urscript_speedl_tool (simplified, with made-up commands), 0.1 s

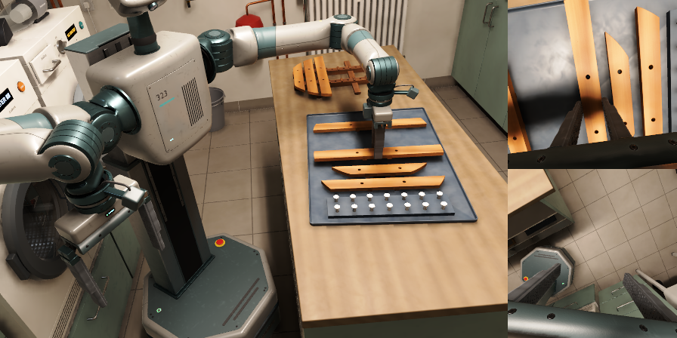R -289 549 462, 0 100 0, -56 0 -83, 128. L 286 746 1014, 1 100 0, -9 0 -100, 39. Base. Camera 791, -7 60 79, 99 12 0

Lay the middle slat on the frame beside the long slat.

right: speedl(in_tool([-0.001, 0.003, 0.001, 0.00, 0.00, 0.00]), a=5)
right: rq_move(0)
left: speedl(in_tool([-0.026, -0.170, -0.113, -0.02, -0.04, 0.19]), a=5)
left: rq_move(205)
set_base([0.000, 0.000, 0.00])
